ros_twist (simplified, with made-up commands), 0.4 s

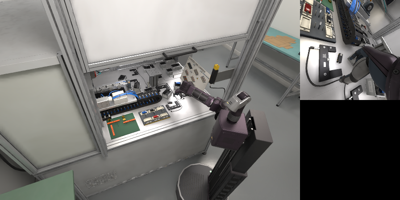R 418 -514 101, 0 -7 -100, 99 -10 1, 40, tips 13 3 105, 13 75 106, 5 37 62, -8 34 55, -18 33 50. Base. Camera 360 761 1252, 19 -70 -69, -97 -26 0

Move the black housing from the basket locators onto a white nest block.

twist: {linear: {x: 0.125, y: 0.003, z: -0.086}, angular: {x: -0.10, y: -0.02, z: 0.63}}
gripper: {position: 0.040}
thumb: {thumb_x: 0.000, thumb_y: 0.000, thumb_z: 0.000}
index: {index_x: 0.000, index_y: 0.000, index_z: 0.000}
middle: {middle_x: 0.000, middle_y: 0.000, middle_z: 0.000}
ring: {ring_x: 0.000, ring_y: 0.000, ring_z: 0.000}
little: {little_x: 0.000, little_y: 0.000, little_z: 0.000}
cmd_vel: {linear: {x: 0.000, y: 0.000}, angular: {z: 0.000}}
